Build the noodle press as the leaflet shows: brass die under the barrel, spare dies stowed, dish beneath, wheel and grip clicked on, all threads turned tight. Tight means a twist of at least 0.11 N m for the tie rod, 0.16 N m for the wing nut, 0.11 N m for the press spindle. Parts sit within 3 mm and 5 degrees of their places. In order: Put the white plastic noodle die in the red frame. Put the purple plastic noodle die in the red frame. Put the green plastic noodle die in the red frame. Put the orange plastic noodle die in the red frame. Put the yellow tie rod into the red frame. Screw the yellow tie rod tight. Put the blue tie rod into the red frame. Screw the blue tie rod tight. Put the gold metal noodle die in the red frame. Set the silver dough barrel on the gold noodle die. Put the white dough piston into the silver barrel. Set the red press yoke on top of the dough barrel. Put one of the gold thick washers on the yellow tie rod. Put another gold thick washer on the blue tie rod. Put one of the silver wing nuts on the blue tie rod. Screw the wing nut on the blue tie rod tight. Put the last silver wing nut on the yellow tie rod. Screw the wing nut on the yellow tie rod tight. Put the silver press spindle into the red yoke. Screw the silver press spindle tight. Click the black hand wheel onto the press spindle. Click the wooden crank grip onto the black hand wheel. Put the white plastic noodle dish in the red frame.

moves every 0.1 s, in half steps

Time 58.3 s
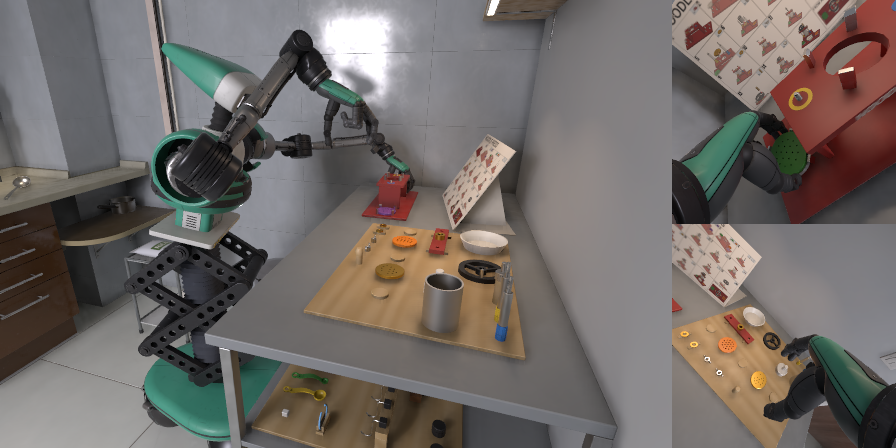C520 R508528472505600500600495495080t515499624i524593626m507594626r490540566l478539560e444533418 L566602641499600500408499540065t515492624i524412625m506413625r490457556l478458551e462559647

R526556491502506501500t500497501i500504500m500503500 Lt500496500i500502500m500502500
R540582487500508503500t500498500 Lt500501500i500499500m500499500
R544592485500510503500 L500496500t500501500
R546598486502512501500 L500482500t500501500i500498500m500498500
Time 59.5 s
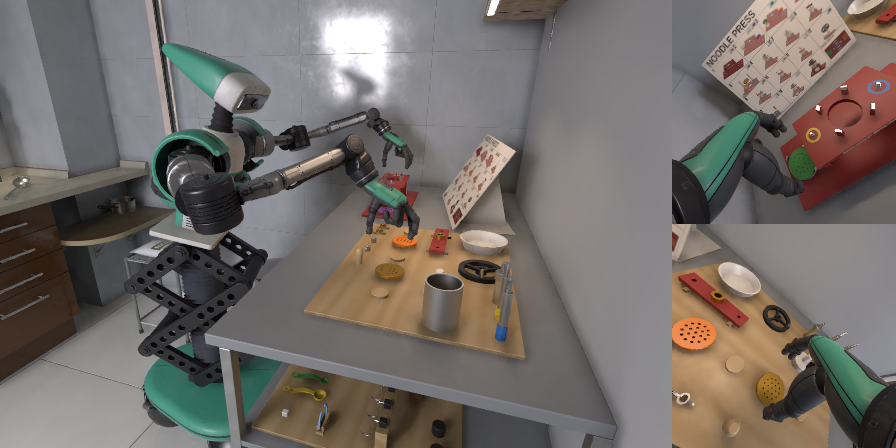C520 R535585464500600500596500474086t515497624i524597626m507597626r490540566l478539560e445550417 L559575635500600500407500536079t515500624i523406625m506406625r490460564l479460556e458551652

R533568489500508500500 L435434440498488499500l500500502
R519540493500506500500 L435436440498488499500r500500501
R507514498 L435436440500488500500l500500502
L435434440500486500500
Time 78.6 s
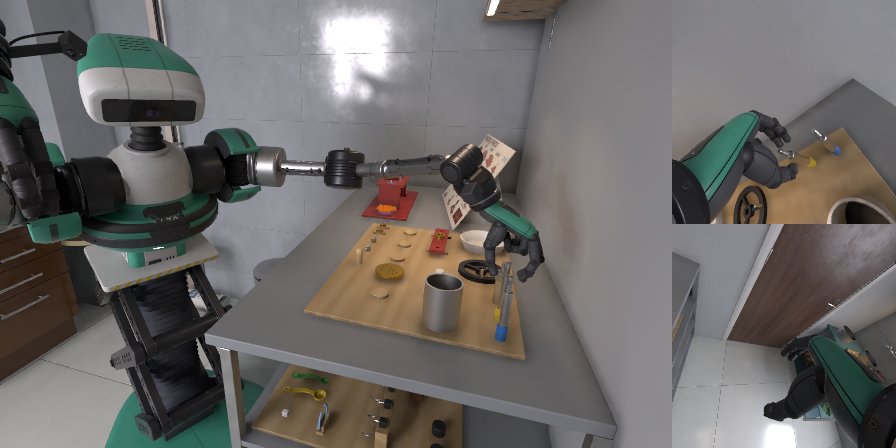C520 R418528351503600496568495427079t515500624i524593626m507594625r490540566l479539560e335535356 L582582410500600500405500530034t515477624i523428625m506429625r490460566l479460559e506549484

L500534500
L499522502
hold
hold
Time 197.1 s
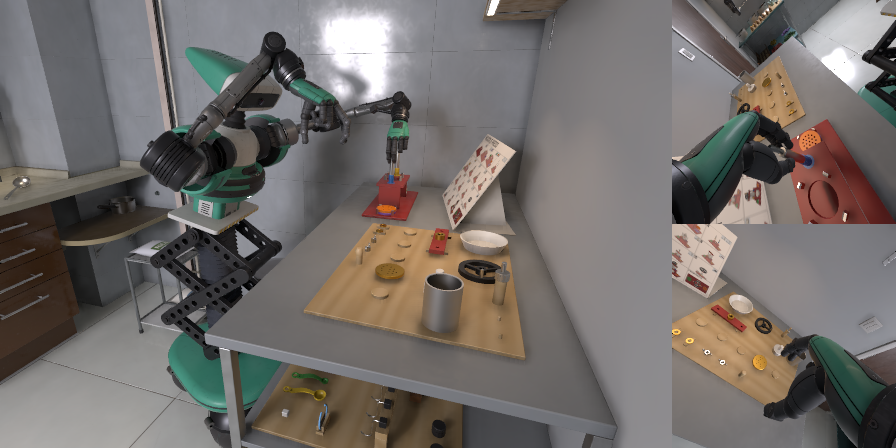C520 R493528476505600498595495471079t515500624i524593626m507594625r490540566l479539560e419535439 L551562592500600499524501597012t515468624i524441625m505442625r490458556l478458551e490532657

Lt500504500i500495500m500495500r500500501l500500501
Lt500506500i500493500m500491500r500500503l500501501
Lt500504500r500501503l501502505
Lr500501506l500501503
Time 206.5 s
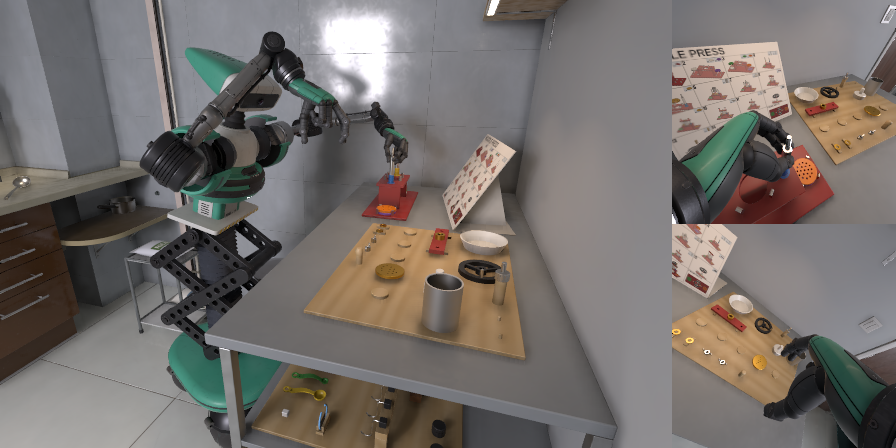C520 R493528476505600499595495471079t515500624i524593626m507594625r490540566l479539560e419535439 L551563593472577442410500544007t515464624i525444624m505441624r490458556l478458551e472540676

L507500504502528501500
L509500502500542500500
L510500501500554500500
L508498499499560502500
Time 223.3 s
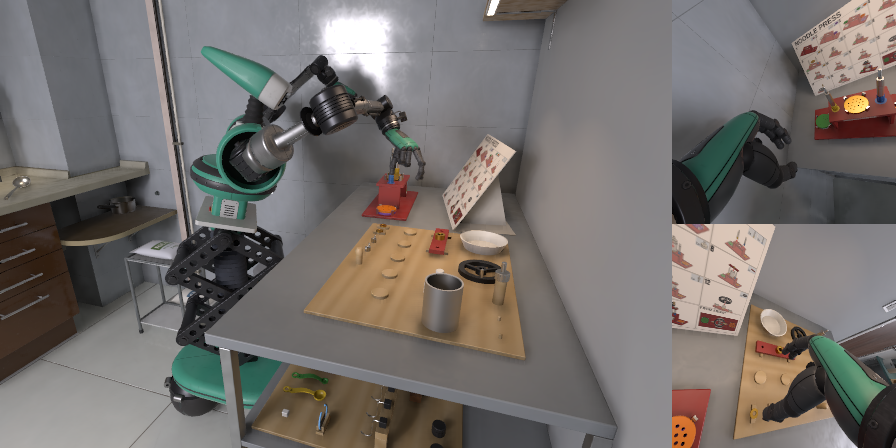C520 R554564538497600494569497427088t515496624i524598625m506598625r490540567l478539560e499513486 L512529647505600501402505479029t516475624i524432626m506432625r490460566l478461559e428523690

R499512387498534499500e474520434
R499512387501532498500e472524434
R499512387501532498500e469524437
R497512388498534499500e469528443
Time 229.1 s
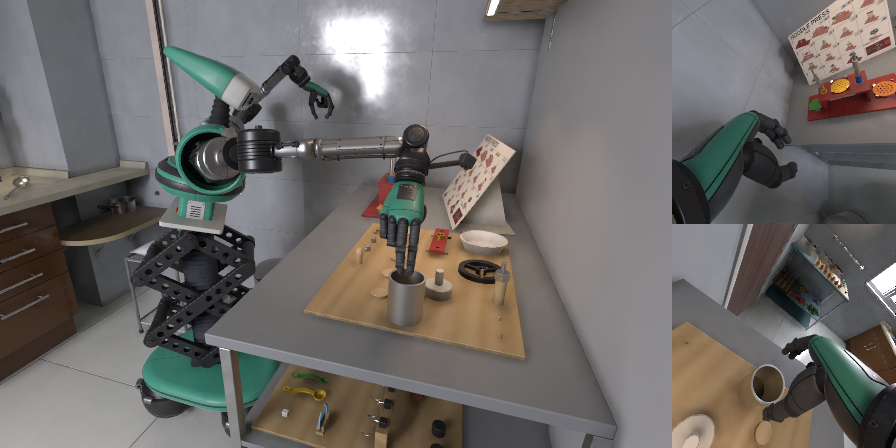C520 R535574413500600500469500405088t515496624i524598625m506598625r490540567l478539560e459533456 L484528645505600501402505479029t516475624i524432626m506432625r490460566l478461559e401523688

hold
hold
hold
hold
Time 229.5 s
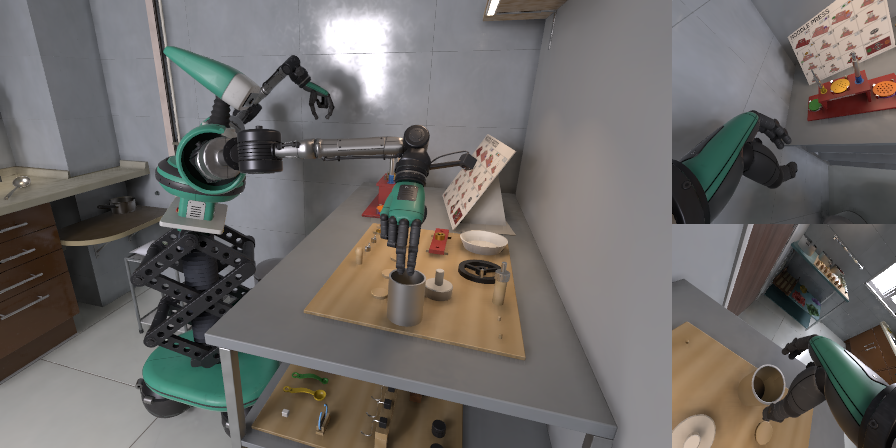C520 R535575413500600500469500405088t515496624i524598625m506598625r490540567l478539560e459533456 L485529645505600501402505479029t516475624i524432626m506432625r490460566l478461559e401523688

R497500500
R500514503
R503526503
R502522501
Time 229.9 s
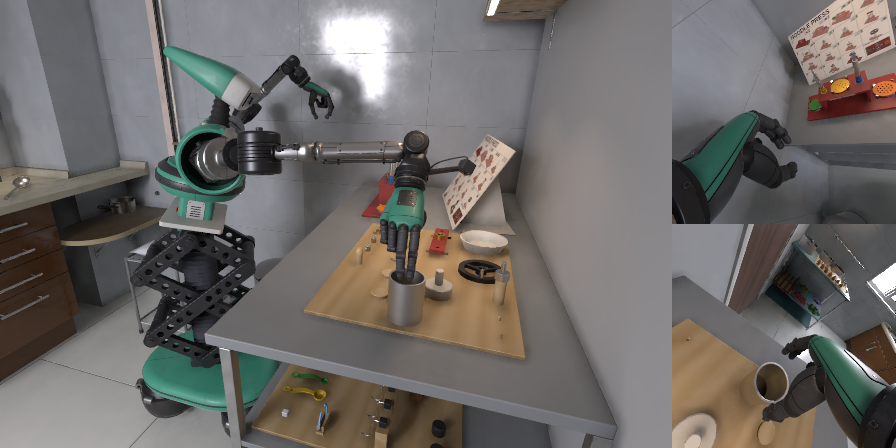C520 R536578414500600500469500405088t515496624i524598625m506598625r490540567l478539560e459534456 L485529645505600501402505479029t516475624i524432626m506432625r490460566l478461559e401523688

hold
hold
hold
hold
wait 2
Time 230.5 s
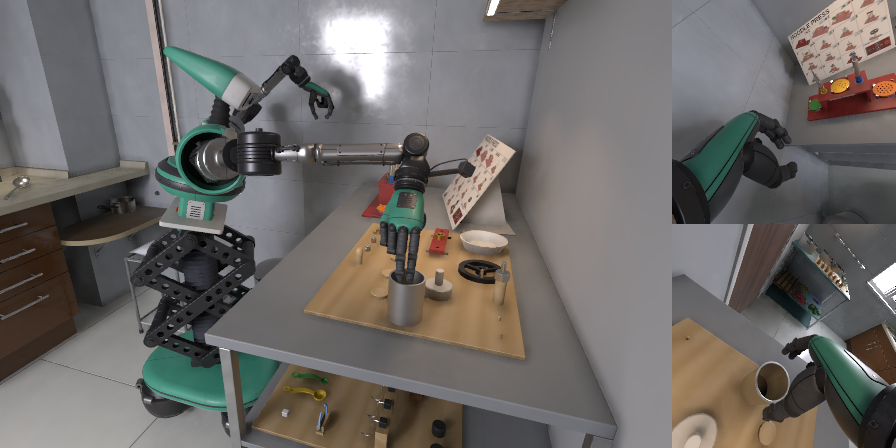C520 R535579414500600500469500405088t515496624i524598625m506598625r490540567l478539560e459534456 L485528645505600501402505479029t516475624i524432626m506432625r490460566l478461559e401523688

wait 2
R497510500501498498500
R497524500
R497534500
R497536500
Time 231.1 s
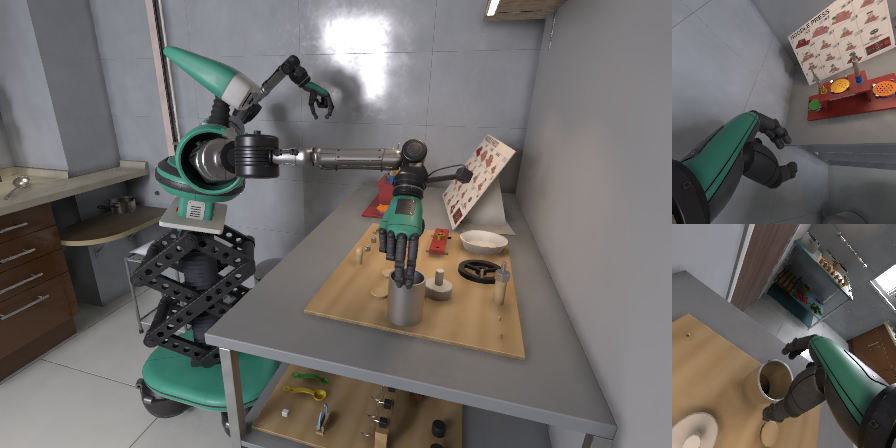C520 R535583414501600500470500405088t515496624i524598625m506598625r490540567l478539560e458536454 L485528645505600501402505479029t516475624i524432626m506432625r490460566l478461559e401523688

R499532502
R500528500
R500518500
R498506499
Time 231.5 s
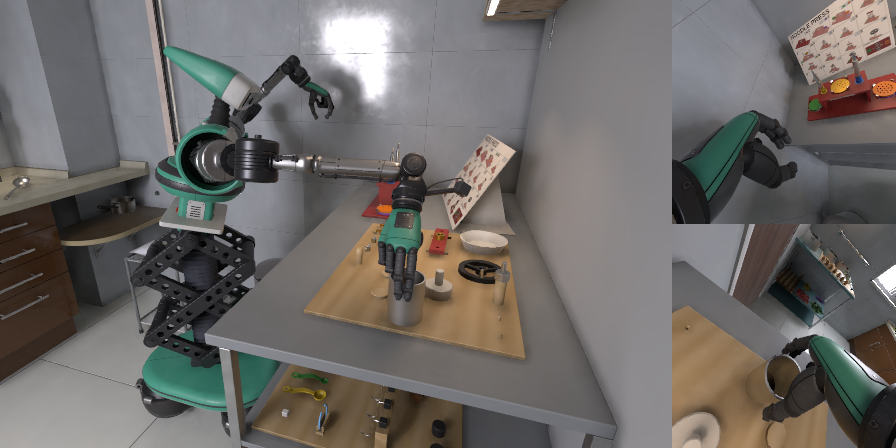C520 R535589414501600500470500405088t515496624i524598625m506598625r490540567l478539560e458537454 L485529645505600501402505479029t516475624i524432626m506432625r490460566l478461559e401523688

hold
Rt500503500i500497500m500497500
Rt500508500i500492500m500491500
Rt500512500i500488500m500488500
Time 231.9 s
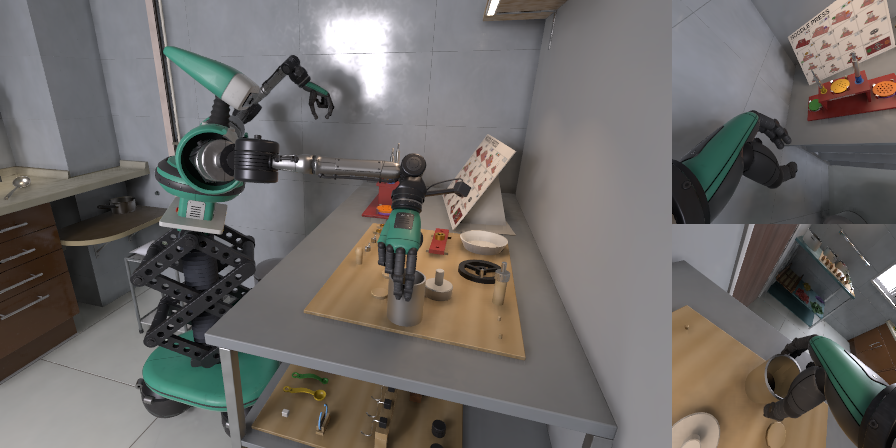C520 R535589414501600500470500405076t515501625i524592625m506592625r490540567l478539560e458537454 L485528645505600501402505479029t516475624i524432626m506432625r490460566l478461559e401523688

Rt500502500i500499500m500499500
Rt500506500i500497500m500497500r500500499l501500499
Rt500514500i500493500m500493499r500500497l501500497
Rt501522499i499488500m500488499
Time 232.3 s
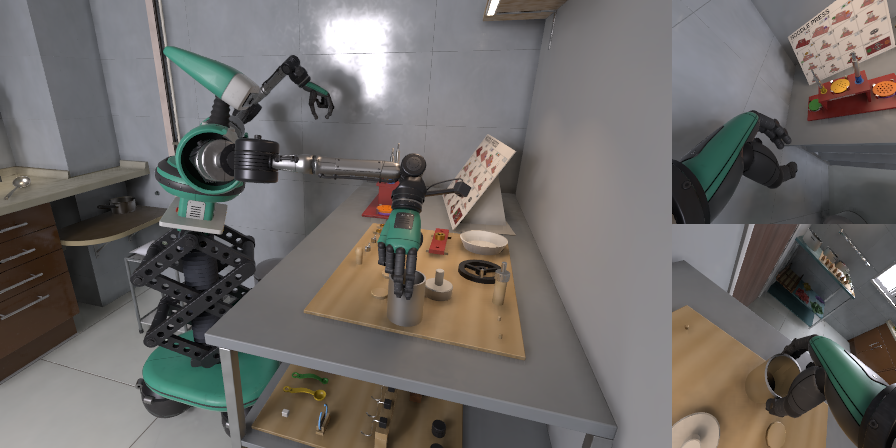C520 R535589414501600500470500405065t515507625i524587625m506587625r490540565l479539558e458537454 L485529645505600501402505479029t516475624i524432626m506432625r490460566l478461559e401523688

Rr500500497l501500497
Rt501521498i499489500m500490499r500500497l501500497
Rr500500497
Rr500500497l500500498
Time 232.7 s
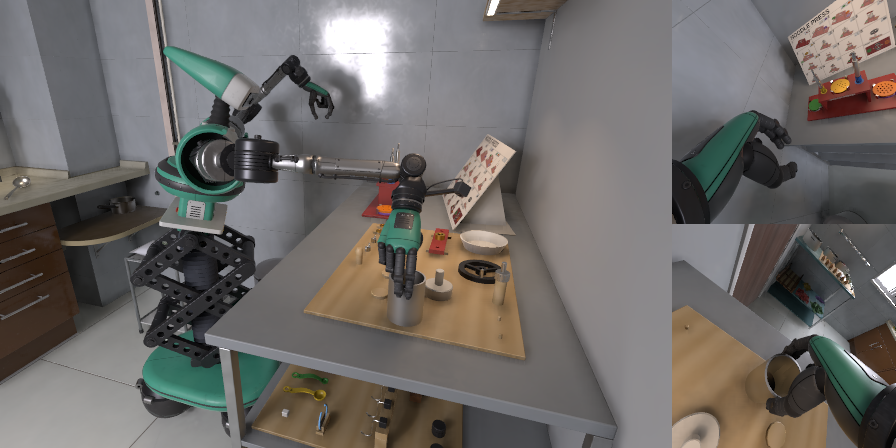C520 R535589414501600500470500405064t515508625i524587626m506587625r490540561l480539555e458537454 L485529645505600501402505479029t516475624i524432626m506432625r490460566l478461559e401523688

Rr500500497l500500498
hold
R500496500r500501498l500501498
R500480500
R500458503
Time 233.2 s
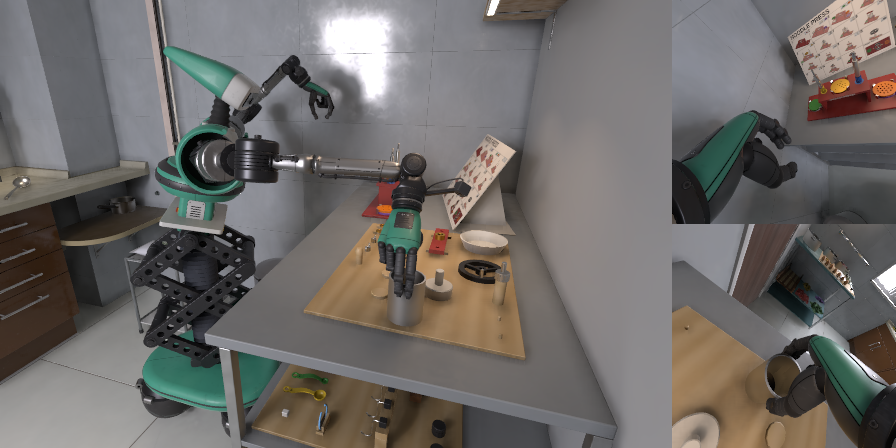C520 R535588414501600500470500405064t515508625i524587626m506587625r491541558l479540552e458537454 L485529645505600501402505479029t516475624i524432626m506432625r490460566l478461559e401523688

R503436518500494500500r499501498l500501499
R505428541500490500500
R511436571500482500500
R515450594500476500500r500502499l500501500
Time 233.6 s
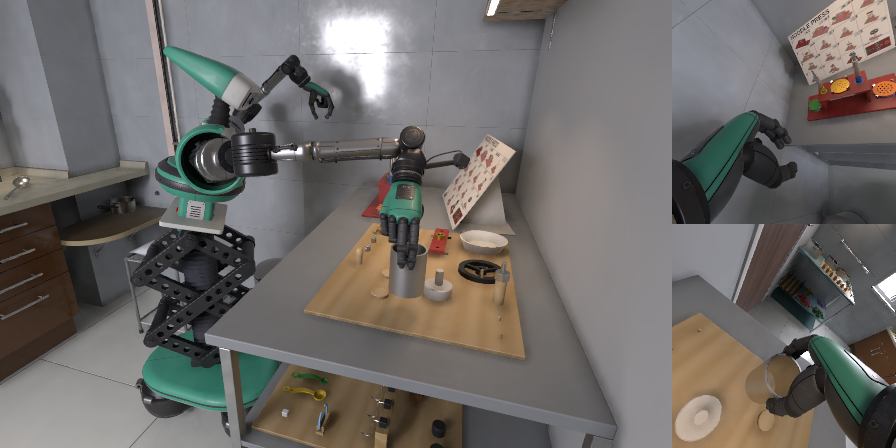C520 R536575421501600500477500403064t515508625i524587626m506587625r490541556l478541551e457534454 L485528645505600501402505479029t516475624i524432626m506432625r490460566l478461559e401523688

R518460606502472501500
R518460609502472501500
R518460609500472500500
R518460609500474500500
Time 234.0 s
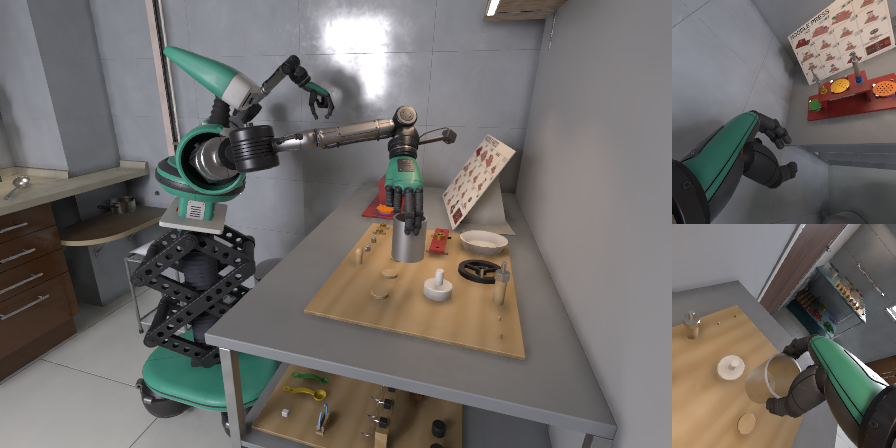C520 R540567443501600500496500400064t515508625i524587626m506587625r490543556l478542551e457531455 L485529645505600502402505479029t516475624i524432626m506432625r490460566l478461559e401523688

R518462609502474501500
R518460609502472501500
R518460609502472501500
R519460608500472500500
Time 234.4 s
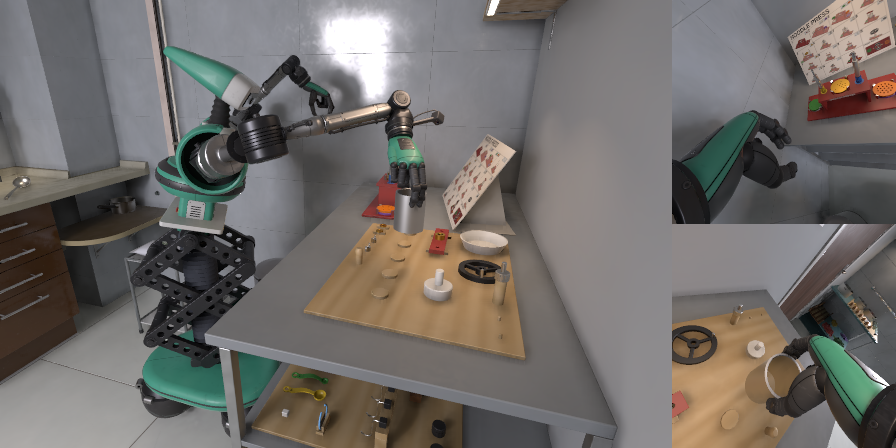C520 R544559466500600500516500401064t515508625i524587626m506587625r490543556l478542551e462526460 L485529645505600502402505479029t516475624i524432626m506432625r490460566l478461559e401523688

R519460608501474498500
R518460606501474498500
R517460608502472501500
R517460608500472500500
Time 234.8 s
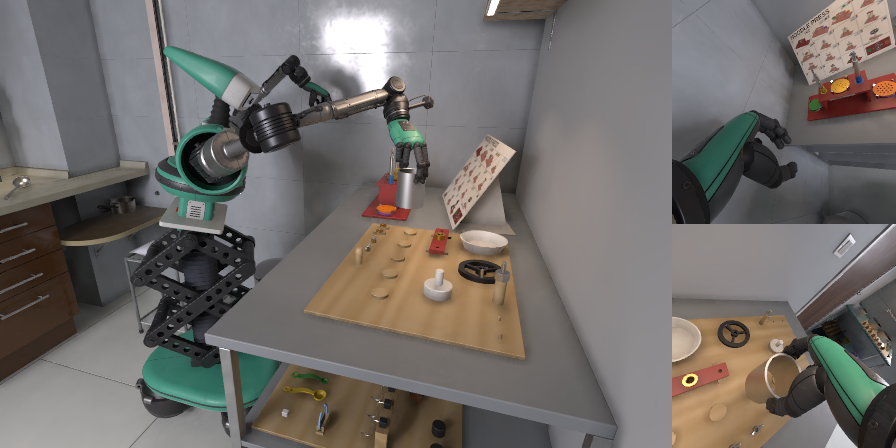C520 R548551488500600500534500406064t515508625i524587626m506587625r490543556l478542551e467521469 L485529645505600502402505479029t516475624i524432626m506432625r490460566l478461559e401523688

R517460608501472498500
R518458606501472498500e521470559
R518460606500474500500e520470566
R518458606500474500500
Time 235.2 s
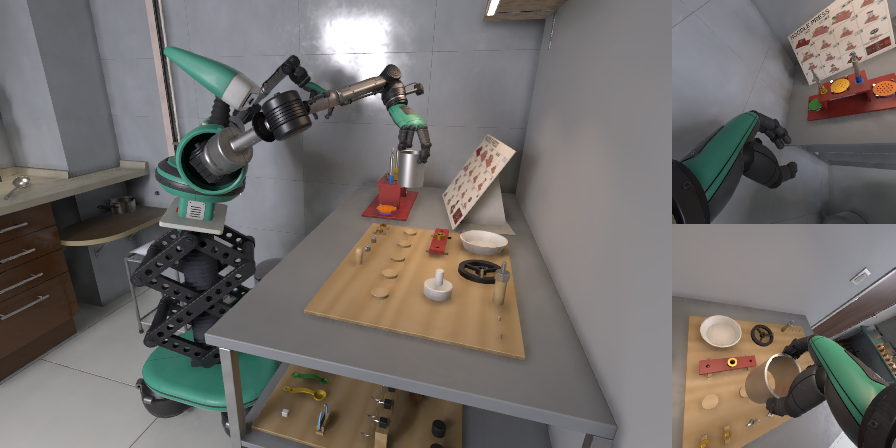C520 R552543510500600500552500415064t515508625i524587626m506587625r490543556l478542551e472515482 L485529645505600502402505479029t516475624i524432626m506432625r490460566l478461559e401523688

R517460608501472498500
R517460608501472498500
R518460606501472498500
R518460606500474500500
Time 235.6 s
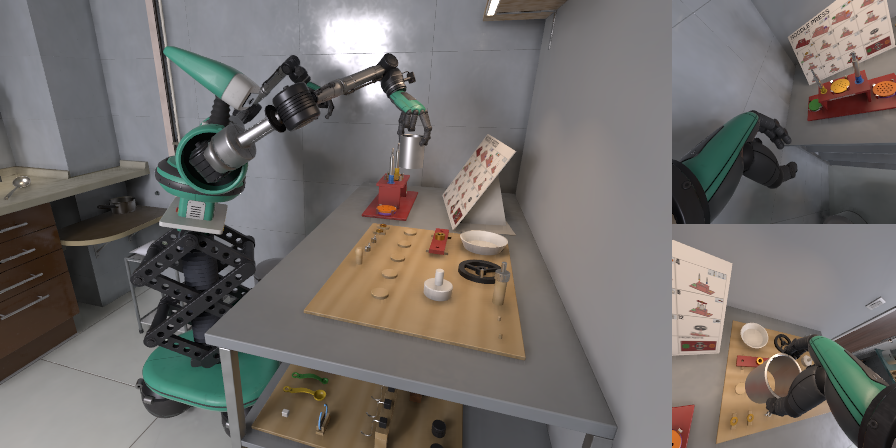C520 R556535533500600501568501427064t515508625i524587626m506587625r490543556l478542551e476511498 L485529645505600502402505479029t516475624i524432626m506432625r490460566l478461559e401523688

R518460606500474500500
R518460606500474497500
R516464597500476497500
R513468584500478497500
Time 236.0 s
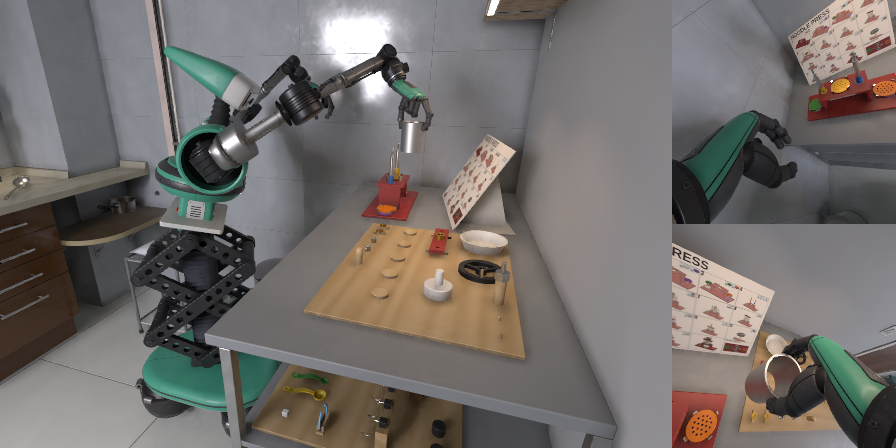C520 R560528554499600501580501440064t515508625i524587626m506587625r490543556l478542551e476511521 L485529645505600502402505479029t516475624i524432626m506432625r490460566l478461559e401523688

R509478555501486498500
R504488524501494498500
hold
hold
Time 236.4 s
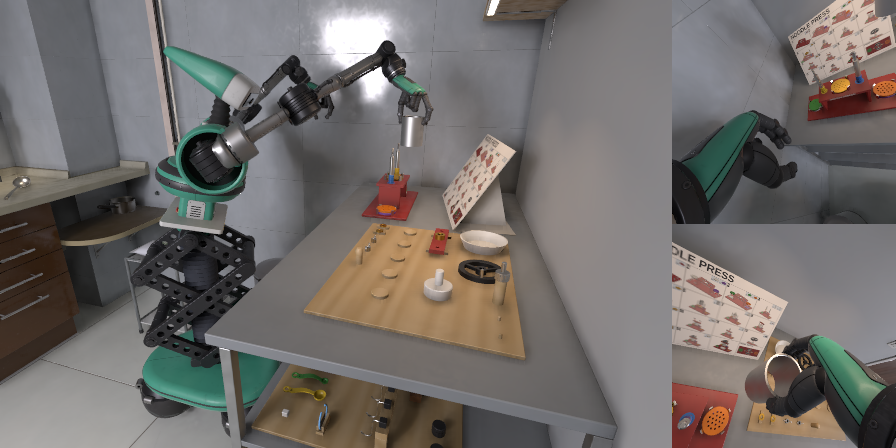C520 R561525562499600501584501446064t515508625i524587626m506587625r490543556l478542551e474512533 L485529645505600501402505479029t516475624i524432626m506432625r490460566l478461559e401523688

hold
hold
hold
hold
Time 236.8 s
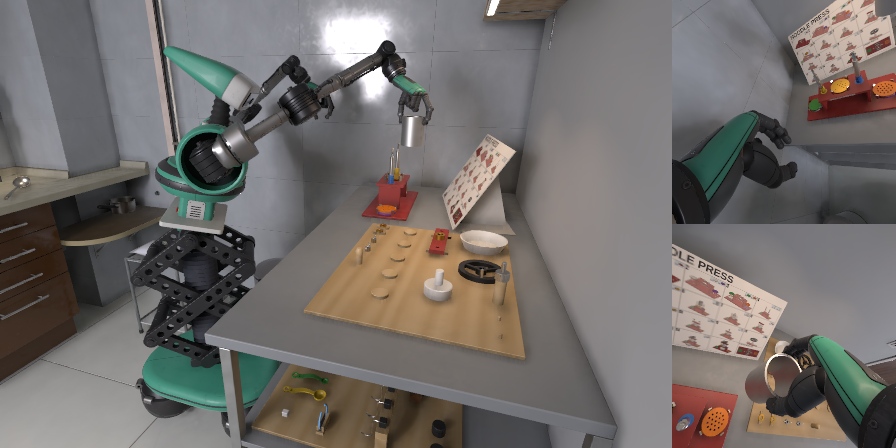C520 R561525561500600501584501446064t515508625i524587626m506587625r490543556l478542551e474512533 L485529645505600501402505479029t516475624i524432626m506432625r490460566l478461559e401523688

hold
B500500502
B500500513
B499500531
B499501548
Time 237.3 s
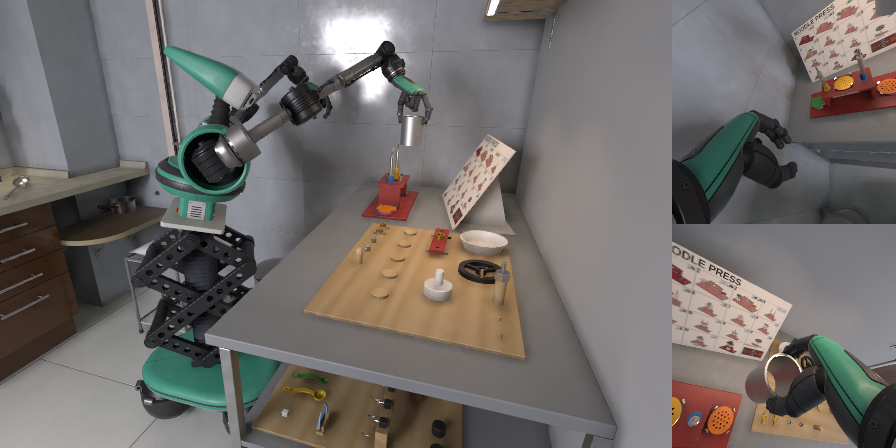C520 R561525568500600501586501449064t515508625i524587626m506587625r490543556l478542551e475512536 L482529649505600502403505475029t516475624i524432626m506432625r490460566l478461559e396523688

B499501558
R495496503 B499501562
B499501558
B499501547
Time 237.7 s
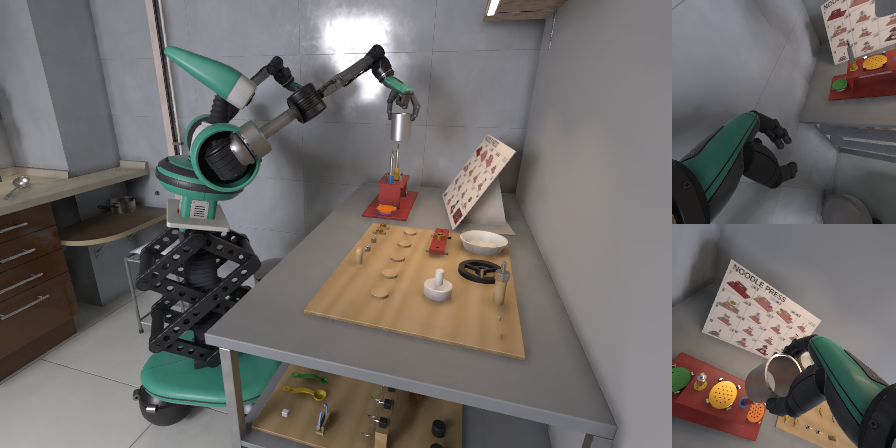C520 R557525599500600501593501464064t515508625i524587626m506587625r490543556l478542551e478512552 L465529665505600502409505459029t516475624i524432626m506432625r490460566l478461559e374523689

B499500530
hold
hold
hold
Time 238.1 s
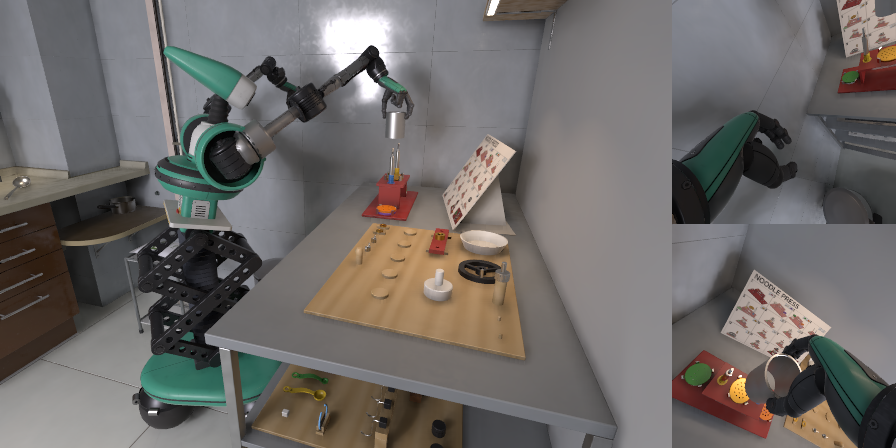C520 R554525607500600501595501469064t515508625i524587626m506587625r490543556l478542551e478512557 L459528669505600503411505454029t516475624i524432626m506432625r490460566l478461559e367523688

hold
Rt502520498
hold
hold
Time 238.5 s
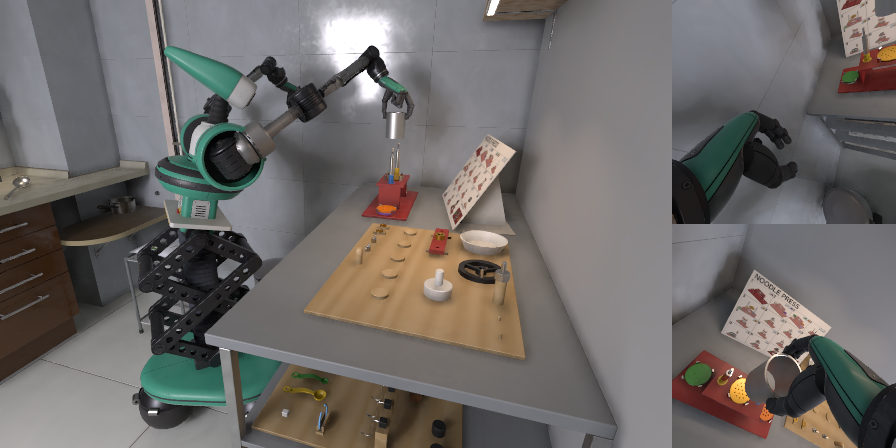C520 R554525608500600501595501469064t516508625i524587626m506587625r490543556l478542551e478512557 L459529669505600503411505454029t516475624i524432626m506432625r490460566l478461559e367523688

hold
R500520500
R500544500
R503570497
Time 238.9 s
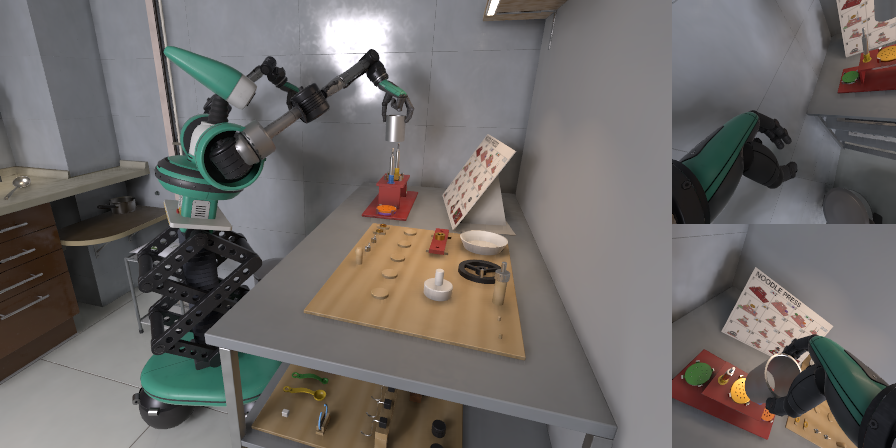C520 R554529608500600501595500469064t516508625i524587626m506587625r490543556l478542551e481512552 L459529669505600503411505454029t516475624i524432626m506432625r490460566l478461559e367523688

R503582497
R504592498
R503590500
R501576498
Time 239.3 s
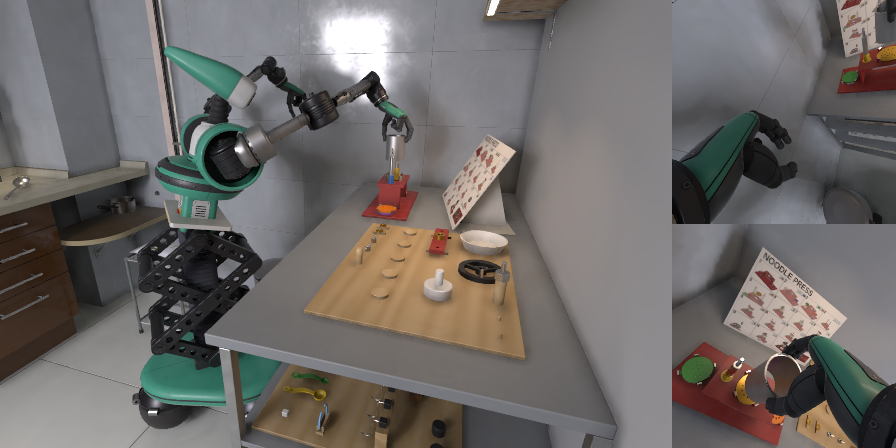C520 R555548607500600501595500469064t516508625i524587626m506587625r490543556l478542551e488517543 L459529669505600503411505454029t516475624i524432626m506432625r490460566l478461559e367523688

R500556500
R500530500
hold
hold
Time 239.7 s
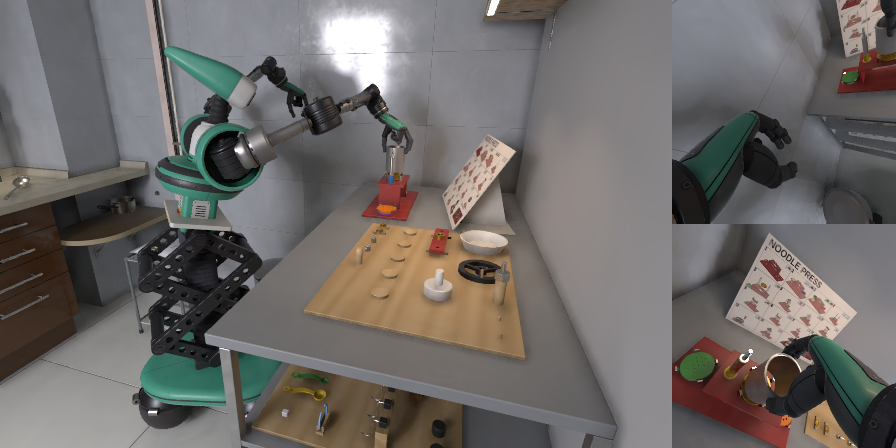C520 R556556607500600501595500469064t516508625i524587626m506587625r490543556l478542551e490520540 L459529669505600503411505454029t516475624i524432626m506432625r490460566l478461559e367523688

hold
R497504500
R497510500t500520498
R498512499
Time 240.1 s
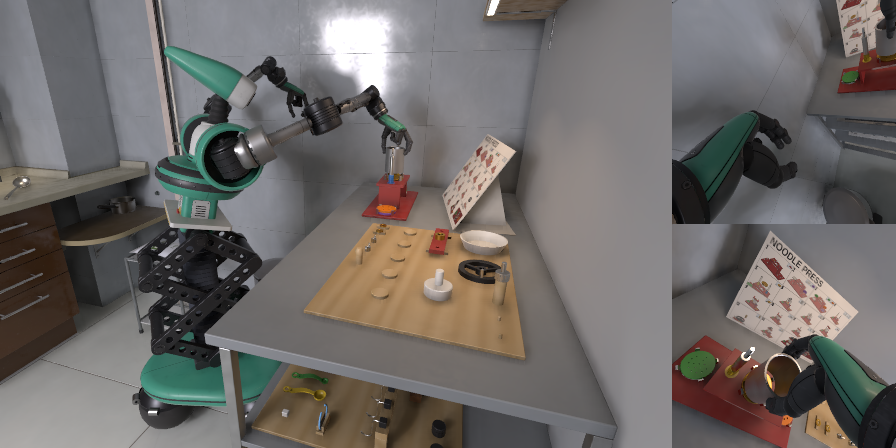C520 R555557607500600501595501469064t516508625i524587626m506587625r490543556l478542551e490521540 L459529669505600503411505454029t516475624i524432626m506432625r490460566l478461559e367523688

R500508497
R498510499
R498514499
R500518500
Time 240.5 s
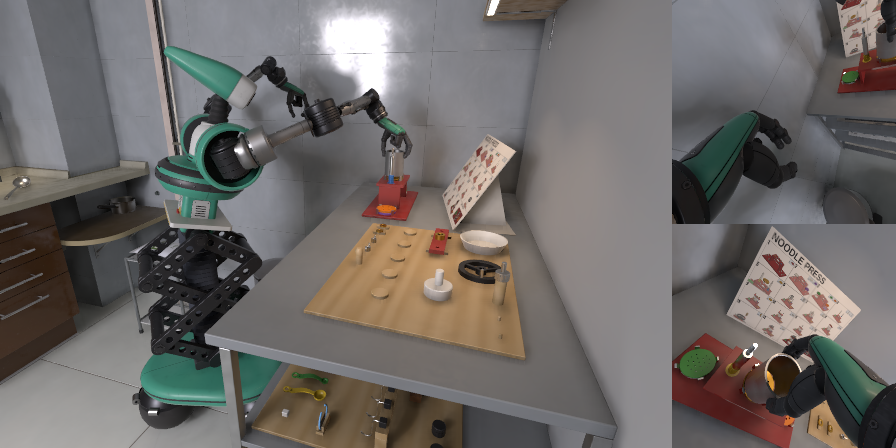C520 R555560607500600501595500469064t515508625i524587626m506587625r490543556l478542551e491522539 L459529669505600503411505454029t516475624i524432626m506432625r490460566l478461559e367523688

R500516500
R498510499
hold
hold
hold
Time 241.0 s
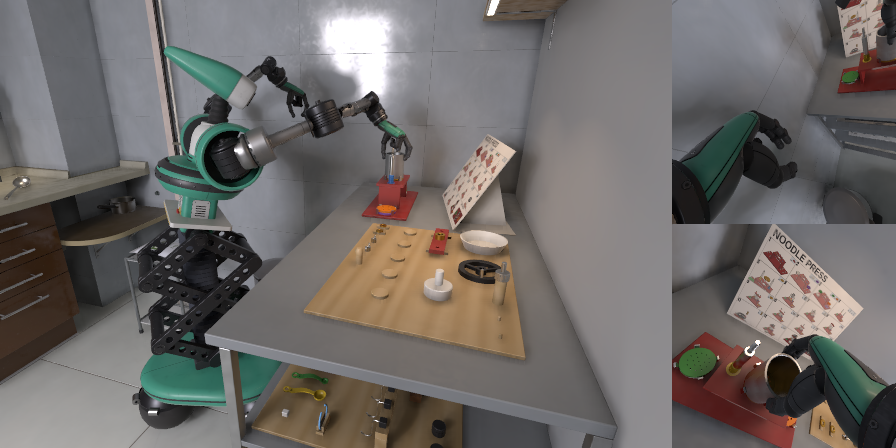C520 R555562607500600501595500469064t515508625i524587626m507587625r490543556l478542551e492522539 L459529669505600503411505454029t516475624i524432626m506432625r490460566l478461559e367523688

R500500500t500515499i499492500m500492499
Rt500505500i500497500m500497500
Rt500499500i500501500m500501500
Rt500499500i500502500
Rt500499500i500502500m500502500
Rt500498500i500502500m500503500
Rt500494500i500505500m500505500r500499501l500499501
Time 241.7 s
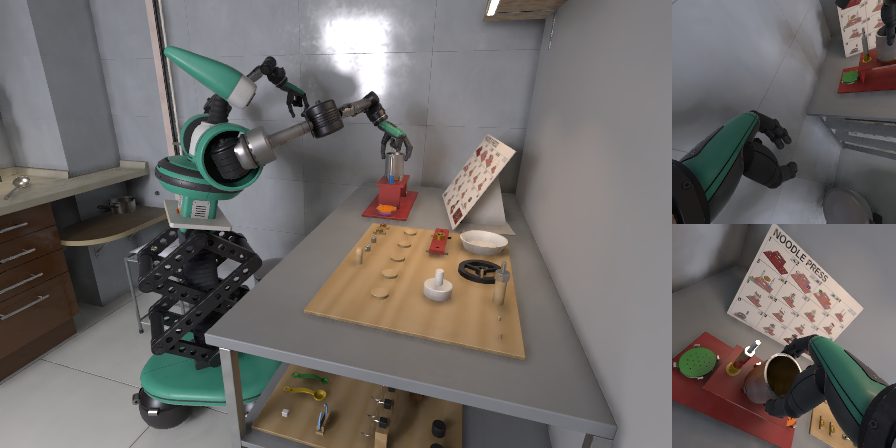C520 R555562607500600501595500469071t516504625i524590626m507590625r490543556l478542551e492522539 L459529669505600503411505454029t516475624i524432626m506432625r490460566l478461559e367523688

Ri500504500r500499502l500500503
Rr500498506l500499503
Rr500499504l501498506
Rr500499507
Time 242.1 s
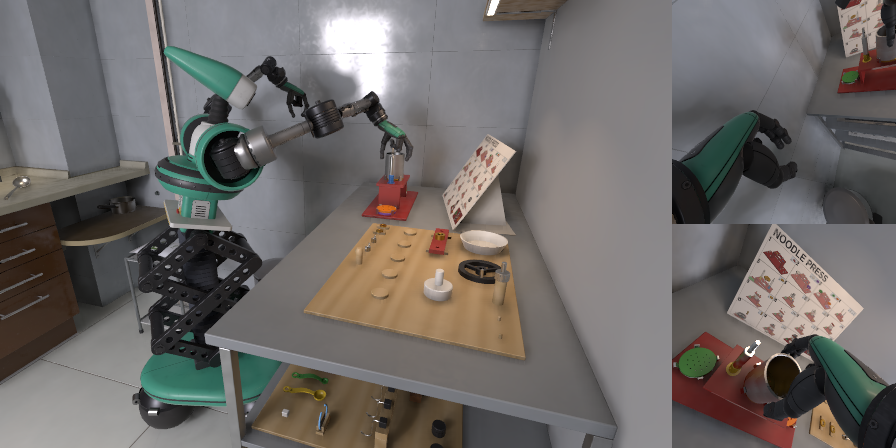C520 R555562607500600501595500469079t516499625i524594626m507593625r490541561l478540556e492522539 L459529669505600503411505454029t516475624i524432626m506432625r490460566l478461559e367523688

Rr500499505l500500503
R500496500r500499503l500500502
R500480500r500500501
R500460500
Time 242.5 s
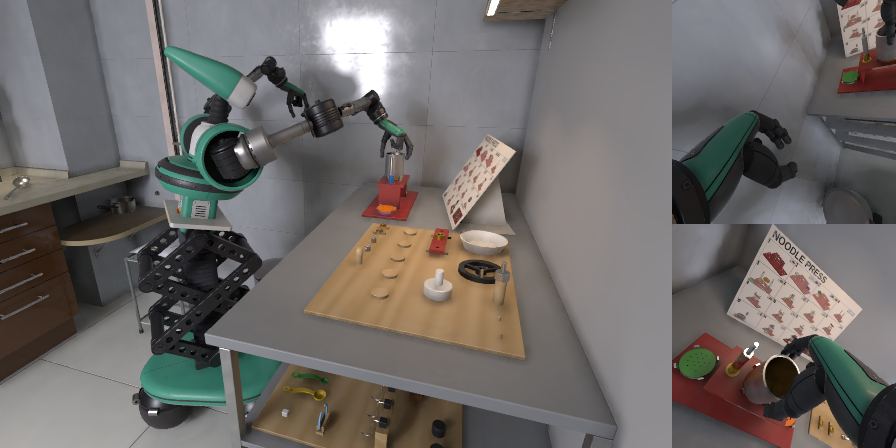C520 R555560607500600501595501469079t516499625i524594626m507593625r490540566l478539559e491522539 L459529669505600503411505454029t516475624i524432626m506432625r490460566l478461559e367523688

R498442499
R498432496498502499500t499502500i500498500m500497500
R499430476498508499500t499508500i500493500m500492500
R500438450500514500500t500511500i500489500m500488500
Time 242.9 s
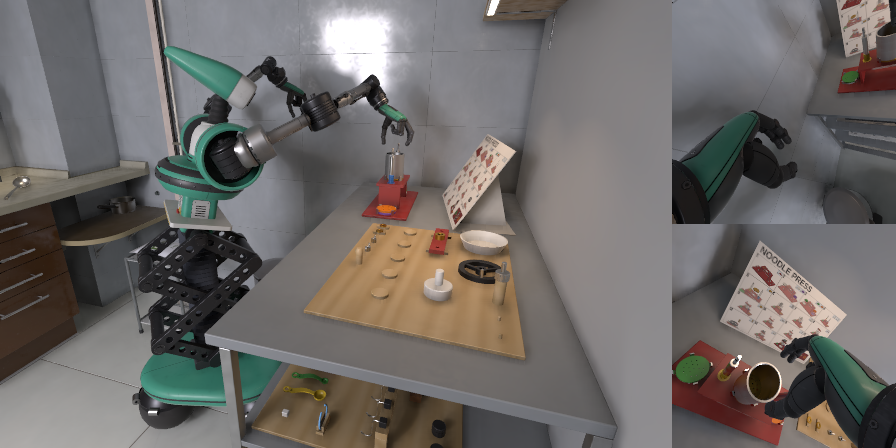C520 R555547604500600500594500466069t515504625i524589626m507588625r490540566l478539559e489517541 L459529669505600503411505454029t516475624i524432626m506432625r490460566l478461559e367523688

R502470420500520500500t500511500i500489500m500488500
R503504400500524500500t500510500i500489500m500488500
R503524390497528500500t500510500i500489500m500493500
R502526389497528500500t500510500i500495500m500495500
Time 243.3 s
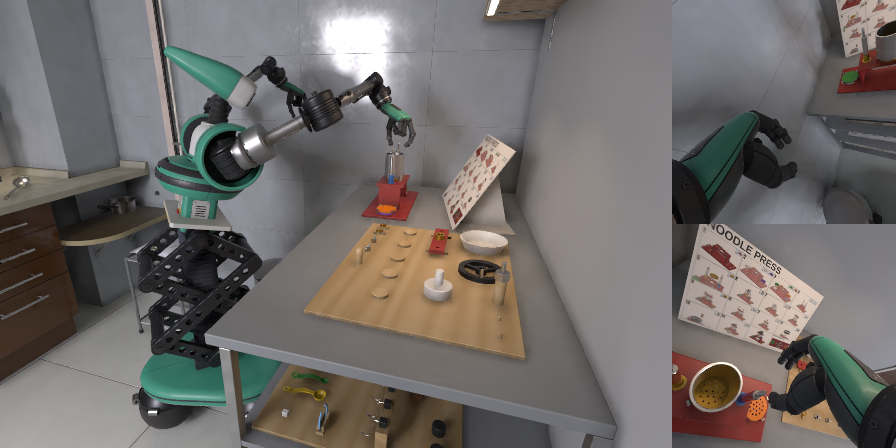C520 R556547584501600500587499450042t515517625i524574626m507574625r490540566l478539559e491516527 L459529668505600503411505454029t516475624i524432626m506432625r490460566l478461559e367523688

R500526391499528502500t500503500i500496500m500496500
R500524391499528502500t500503500
R500526391497530500500t500504499i500496499m500498499
R502526392497530500500t500502500i500499500m499500500
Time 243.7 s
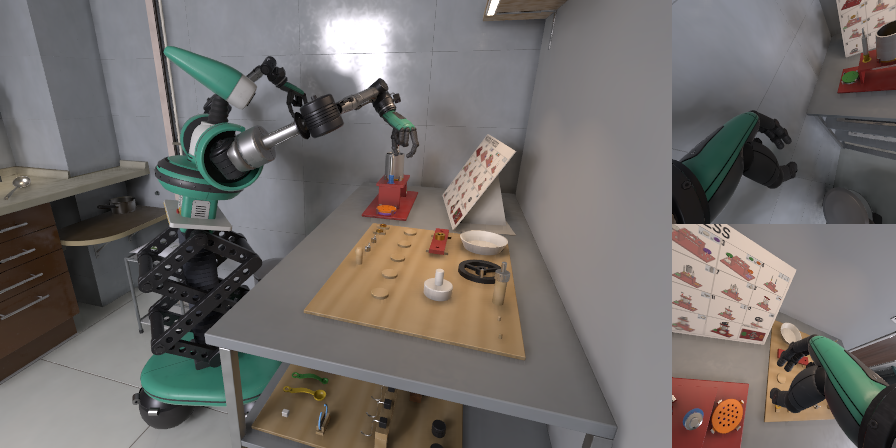C520 R556552562501600499574499433033t515523624i524571625m506571625r490540566l478539559e491518510 L459528669505600503411505454029t516475624i524432626m506432625r490460566l478461559e367523688

R502526392499528502500m500501500
R502524392499528502500e486514433
R502524392497528500500e483512439
R500524391497528500500
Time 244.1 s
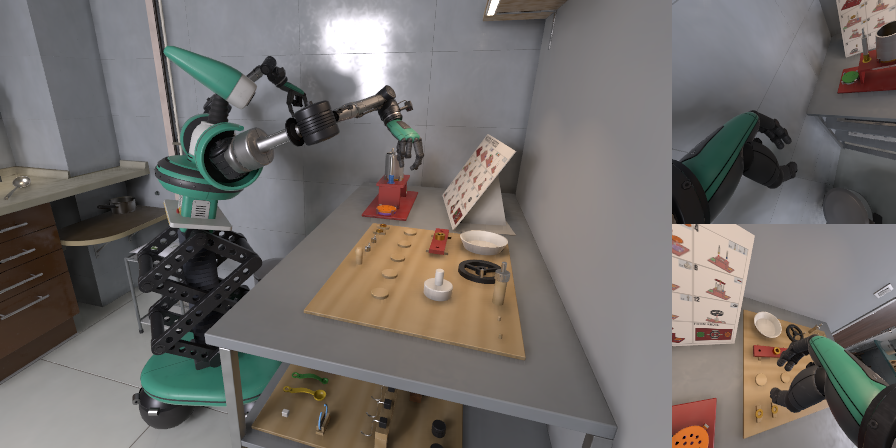C520 R556558539501600498560498420035t515522625i524571626m506572625r490540566l478539559e488521496 L459528669505600503411505454029t516475624i524432626m506432625r490460566l478461559e367523688

R500526391497528500500
R502524392498528499500
R501524393498528499500
R501524393500528500500
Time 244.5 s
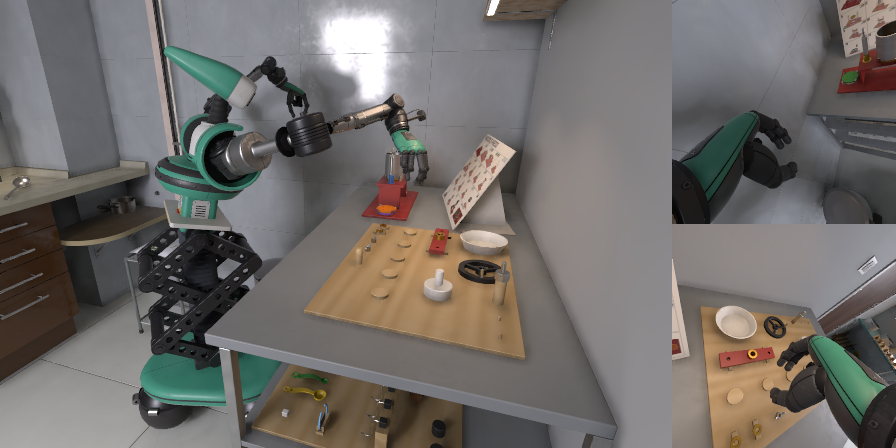C520 R556563517501600497542497409035t515522625i524571626m506572625r490540566l478539559e484527484 L459529669505600503411505454029t516475624i524432626m506432625r490460566l478461559e367523688

R502524392499528502500
R502524392497530500500
R502526392497528500500
R502526392498528499500
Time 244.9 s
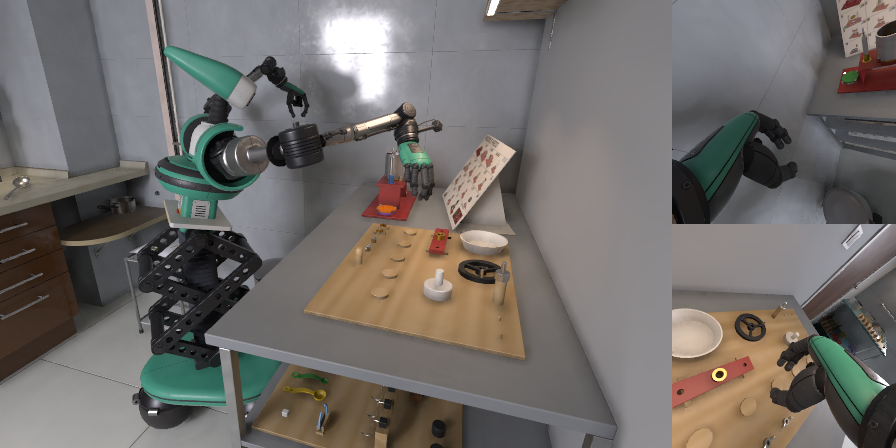C520 R556568494500600497523497403035t515522625i524571626m506572625r490540566l478539559e480533476 L459529669505600503411505454029t516475624i524432626m506432625r490460566l478461559e367523688

R502524392498528499500
R501524393498528499500
R501524393497528500500
R502524392497528500500
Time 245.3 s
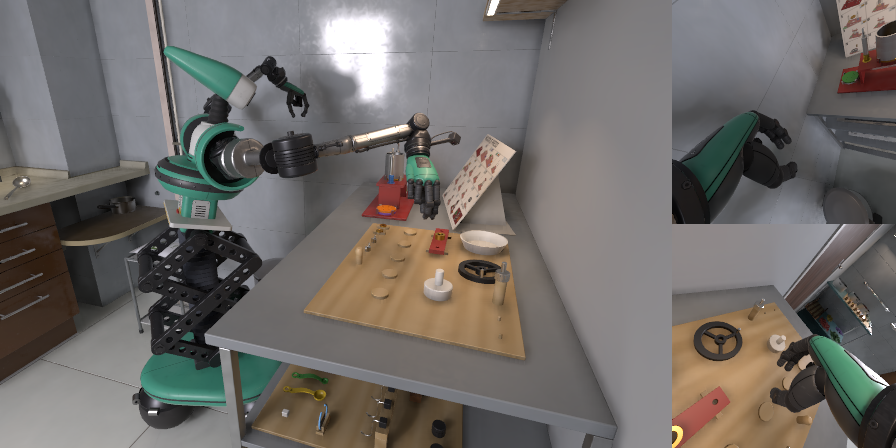C520 R557573472499600496503496400035t515522625i524571626m506572625r490540566l478539559e477537471 L459528669505600503411505454029t516475624i524432626m506432625r490460566l478461559e367523688

R502524392498528499500e492504494
R502524392498528499500
R502524392497528497500
R502524395496528499500
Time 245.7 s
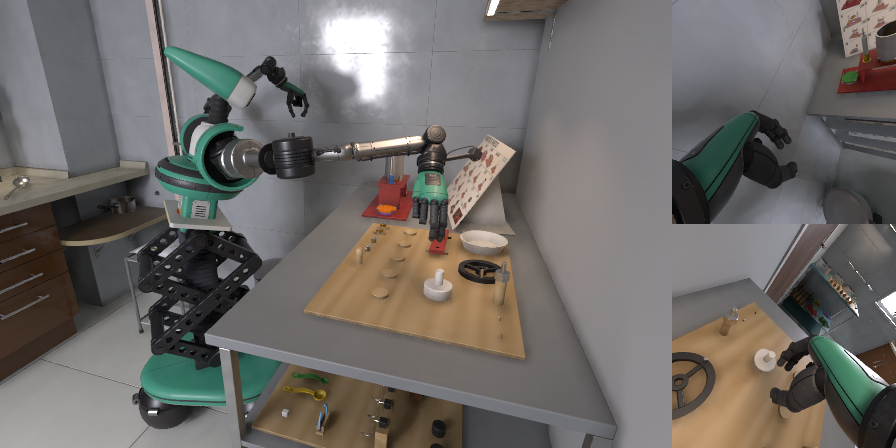C520 R557579449499600496483495402035t515522625i524571626m506572625r490540566l478539559e476538470 L459528669505600503411505454029t516475624i524432626m506432625r490460566l478461559e367523688

R503522400497526500500
R502518413498524499500
R501512446
hold
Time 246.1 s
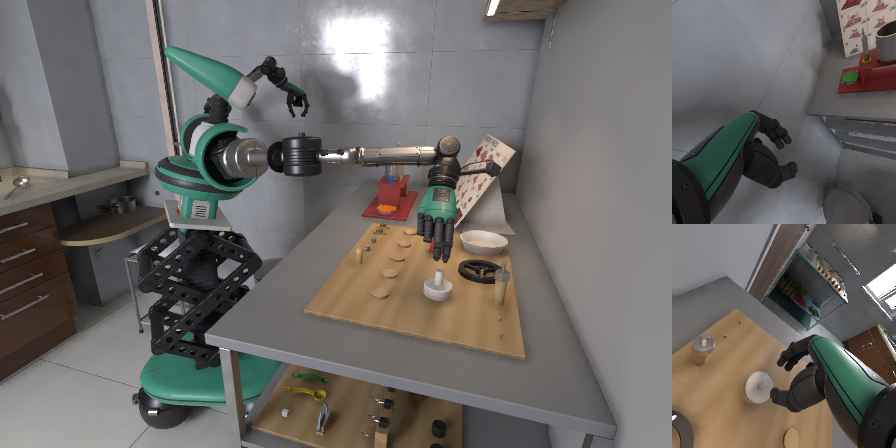C520 R557582434498600495470495405035t515522625i524571626m506572625r490540566l478539559e481539475 L459529669505600503411505454029t516475624i524432626m506432625r490460566l478461559e367523688

R500498500498500499500
hold
R502502501
R502514501
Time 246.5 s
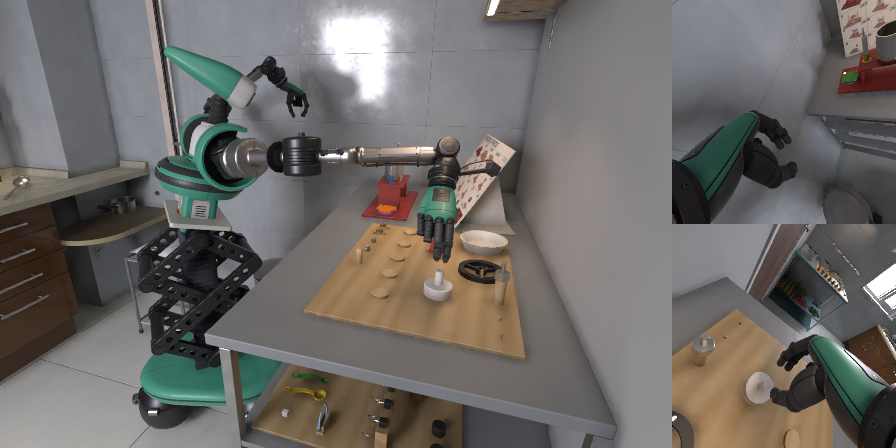C520 R557583435498600495470495405035t515522625i524571626m506572625r490540566l478539559e481539475 L459528669505600503411505454029t516475624i524432626m506432625r490460566l478461559e367523688

R502528501
R500536500
R500538500
R500536500
